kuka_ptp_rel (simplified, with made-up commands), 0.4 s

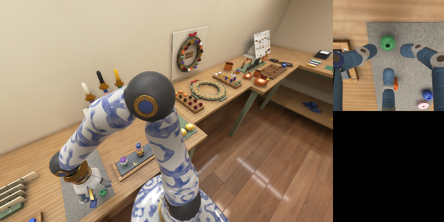R joints 13 18 62 128 -23 45 5, 310 230 75, 1 1 -100, 50 87 1, 38, tips 0 -27 146, 23 14 147, -23 14 147. Torso joints 434. Base. Camera 6 102 682, 58 -43 -69, -60 -80 0

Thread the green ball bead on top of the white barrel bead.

PTP_REL {A1 -7.30, A2 5.36, A3 -7.48, A4 1.89, A5 -7.85, A6 -5.45, A7 6.65}
GRIP(37.4)
